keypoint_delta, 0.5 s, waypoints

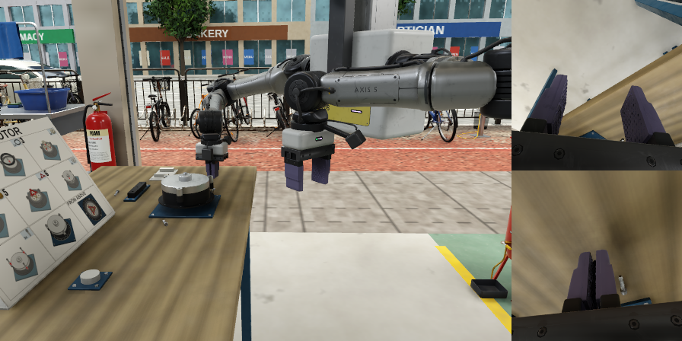R -146 361 1234, 0 100 0, 96 0 -27, 4. L 100 229 734, 0 100 0, -79 0 -61, 60. Base. Camera 399, 0 27 96, 100 1 0

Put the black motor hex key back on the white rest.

R509481505509501508489501492 L500500500 B500500500
